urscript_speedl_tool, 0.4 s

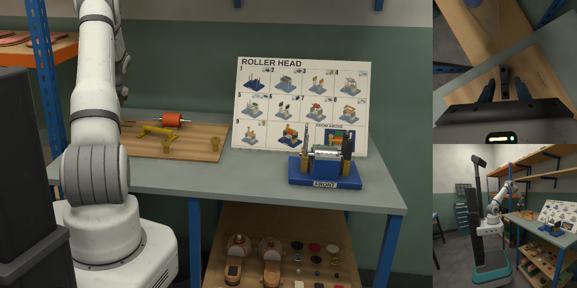R -373 495 1303, -28 94 20, 56 0 83, 42. Base. Camera 547, 0 41 91, 100 -1 0

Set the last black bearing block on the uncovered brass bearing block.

speedl(in_tool([0.000, 0.000, 0.001, 0.00, 0.00, 0.00]), a=5)
rq_move(255)
set_base([0.000, 0.000, 0.000])
